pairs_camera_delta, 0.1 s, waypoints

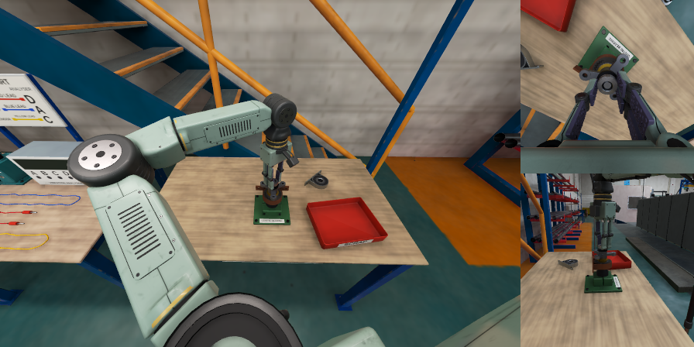R 47 22 605, 0 74 68, -80 41 -44, 31. Base. Camera 601, 0 -74 -68

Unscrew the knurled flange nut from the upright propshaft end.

position x=+1 y=+1 z=+0 rotation rx=+0.0 ry=-12.7 rz=-11.7 grip=-9 | base forward=+0 left=+0 turn_left=+0.0
